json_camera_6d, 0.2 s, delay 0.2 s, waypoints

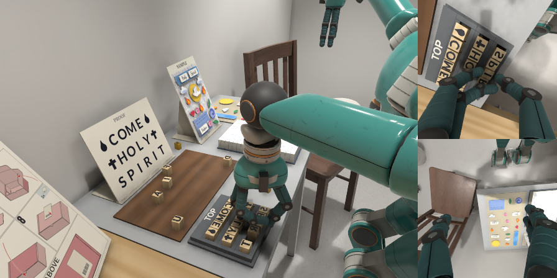R 391 -326 954, 4 88 47, -47 44 -77, 126, tips 0 -75 146, 12 74 147, -12 74 147. L 93 153 559, 4 87 49, 100 -2 -5, 7, tips 0 22 146, 12 -15 147, -12 11 130. Base. Camera 1223, -4 -88 -47
{"right": {"position": [0.391, -0.326, 0.954], "rotation": [0.880, 0.190, -0.434, -0.472, 0.436, -0.766], "gripper": 0.126, "thumb": [0.000, -0.075, 0.146], "index": [0.012, 0.074, 0.147], "middle": [-0.012, 0.074, 0.147]}, "left": {"position": [0.093, 0.153, 0.559], "rotation": [0.030, -0.496, 0.868, 0.999, -0.022, -0.047], "gripper": 0.007, "thumb": [0.000, 0.022, 0.146], "index": [0.012, -0.015, 0.147], "middle": [-0.012, 0.011, 0.130]}, "base": [0.000, 0.000, 0.000]}

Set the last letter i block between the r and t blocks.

{"right": {"position": [0.391, -0.326, 0.954], "rotation": [0.881, 0.188, -0.435, -0.472, 0.435, -0.767], "gripper": 0.126, "thumb": [0.000, -0.075, 0.146], "index": [0.012, 0.074, 0.147], "middle": [-0.012, 0.074, 0.147]}, "left": {"position": [0.082, 0.138, 0.557], "rotation": [0.030, -0.496, 0.868, 0.999, -0.022, -0.047], "gripper": 0.006, "thumb": [0.000, 0.021, 0.145], "index": [0.012, -0.014, 0.147], "middle": [-0.012, 0.011, 0.130]}, "base": [0.000, 0.000, 0.000]}
